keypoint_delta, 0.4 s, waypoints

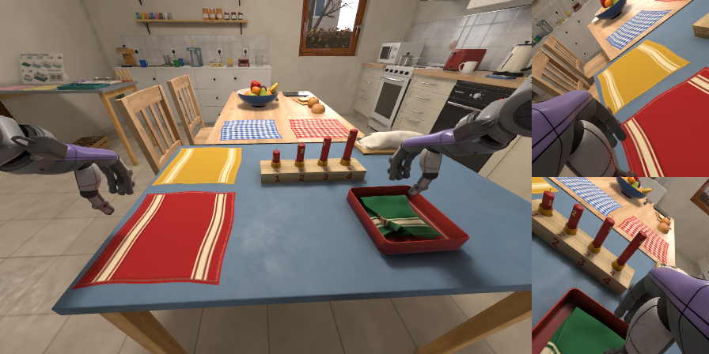R 306 241 325, 0 100 0, -10 0 99, 40, tips 15 19 125, 21 74 125, 4 74 125, -12 74 122. L -297 244 277, 0 100 0, 3 0 -100, 40, tips 15 -19 125, 21 -74 125, 4 -74 125, -12 -75 122. Base. Camera 336, 0 57 82, 100 0 0

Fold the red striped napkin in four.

R500481493499501500499501500t500500500i500500500m500500500r500500500 L500500500500500496500500505t500500500i500500500m500500500r500500500 B500500500
